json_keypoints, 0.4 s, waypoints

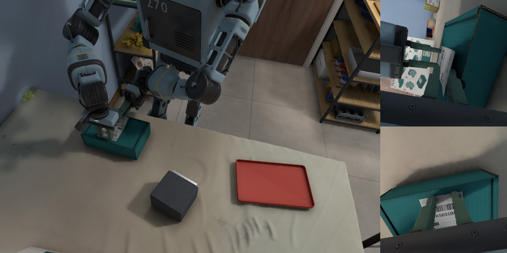R 490 -16 83, 1 -1 -100, 25 -97 1, 29. L 393 -30 88, 96 4 -26, -26 -6 -96, 14. Base. Camera 866 504 863, -58 -28 -77, -50 86 7
{"right": {"points": [488.1, -15.1, 203.1, 483.5, 7.6, 82.8, 495.8, -39.7, 83.3]}, "left": {"points": [277.1, -34.6, 119.4, 388.3, -30.8, 71.3, 397.2, -28.7, 104.1]}, "base": [0.0, 0.0, 0.000]}

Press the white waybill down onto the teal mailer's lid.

{"right": {"points": [488.2, -14.3, 197.1, 483.4, 8.0, 76.7, 495.8, -40.0, 77.5]}, "left": {"points": [251.1, -37.0, 125.0, 362.4, -33.0, 78.2, 370.4, -31.3, 106.3]}, "base": [0.1, 0.0, 0.000]}
